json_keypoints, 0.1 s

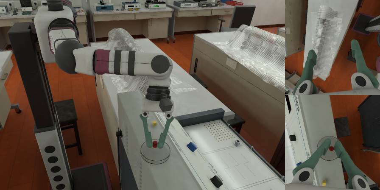R 279 -660 54, -19 -43 -88, -91 40 0, 12. L 253 292 337, 37 -9 -93, -80 -54 -26, 100. Camera 104 -1075 478, 27 81 -52, 95 -30 1
{"right": {"points": [301.6, -608.4, 159.9, 293.2, -666.9, 54.2, 264.3, -654.1, 54.2]}, "left": {"points": [209.5, 302.5, 447.9, 205.4, 259.6, 320.9, 301.3, 324.3, 352.6]}}

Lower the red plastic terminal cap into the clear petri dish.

{"right": {"points": [302.3, -609.8, 149.8, 293.2, -667.9, 44.1, 265.8, -655.8, 44.0]}, "left": {"points": [209.7, 302.1, 448.0, 205.6, 259.2, 320.9, 301.6, 323.9, 352.7]}}
